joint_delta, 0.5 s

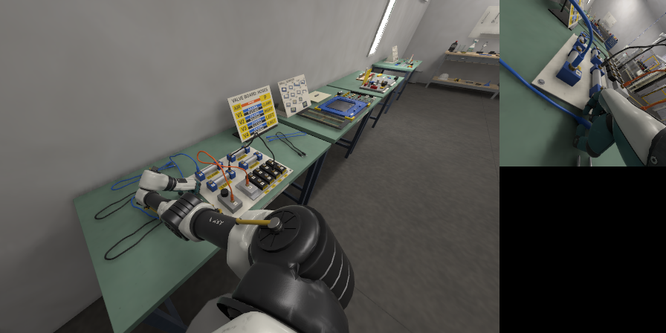R joints 53 10 20 -35 -93 113, 515 -454 7, -11 -9 -99, -47 -87 13, 10, tips 17 29 106, 18 65 107, 7 44 74, -10 40 66, -21 39 59. Torso joints 409. Base. Head -64 40. Camera 34 -80 660, 32 -68 -65, -90 -43 1

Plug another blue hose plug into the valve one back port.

R537498411492535528501t500499500i500501500m500500500r500500501l500500500 B500500500
